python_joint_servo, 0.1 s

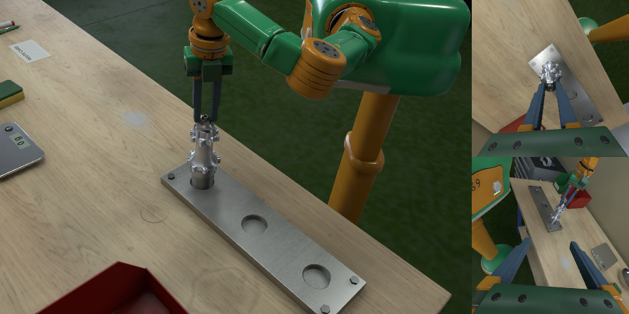R joints 75 50 -34 98 123 -95 125, 336 -83 1221, -5 79 -61, 92 28 28, 80. L joints 113 65 -96 104 -77 102 -36, 344 260 1102, 1 1 -100, -97 -24 -1, 21. Torso joints 883. Camera 317 969 1628, -4 -75 -66, -100 -1 8
right.servo_j([1.317, 0.867, -0.599, 1.710, 2.154, -1.663, 2.178])
right.gripper.move(0.080)
left.servo_j([1.968, 1.129, -1.668, 1.818, -1.349, 1.779, -0.627])
left.gripper.move(0.021)
torso.move(0.883)

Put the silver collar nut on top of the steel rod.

right.servo_j([1.318, 0.865, -0.600, 1.708, 2.152, -1.662, 2.178])
left.servo_j([1.934, 1.129, -1.627, 1.814, -1.363, 1.795, -1.103])
left.gripper.move(0.000)
